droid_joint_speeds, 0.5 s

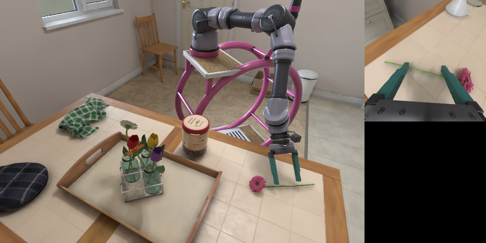R joints -110 77 -28 77 -12 -18 -127, 215 731 792, 12 71 -69, 99 -15 2, 80. Camera 747 1063 1435, -25 -75 -61, -95 31 1

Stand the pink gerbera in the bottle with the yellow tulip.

[0.54, -0.26, 0.56, 0.07, -1.12, -0.02, -0.15, 0.00]
